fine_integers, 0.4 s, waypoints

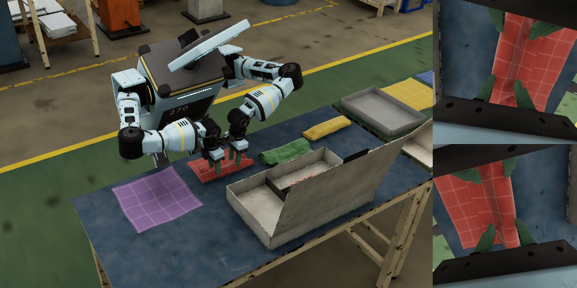R 433 -56 44, 0 9 -100, 100 1 0, 44. L 432 43 43, 0 -8 -100, -100 1 0, 41. Base. Camera 1678 -792 1272, -68 41 -61, 52 85 -1
43303,-5640,4444,-21690,-21806,-1007,4372,43224,4270,4282,21690,-21975,867,4129,0,0,0

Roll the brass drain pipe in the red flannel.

43213,-5667,2261,-21689,-21804,-997,4372,43104,4321,2167,21689,-21964,852,4129,0,-1,0
